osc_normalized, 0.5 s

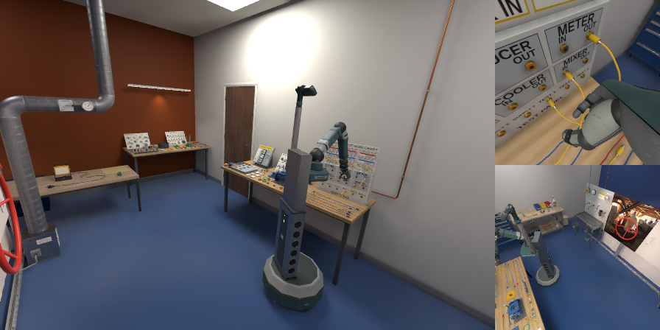R 542 229 1036, -4 59 -80, 76 -51 -41, 14, tips 15 26 124, 15 67 126, 6 43 74. Base. Camera -883 -1442 1711, 24 93 -28, 97 -23 5

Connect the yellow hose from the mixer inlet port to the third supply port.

[-0.548, 0.434, -0.420, -0.127, -0.273, 0.718, 0.72, 0.000, 0.000, 0.000, 0.000, 0.000, 0.000, 0.000, 0.000, 0.000, 0.000, 0.000, 0.000]
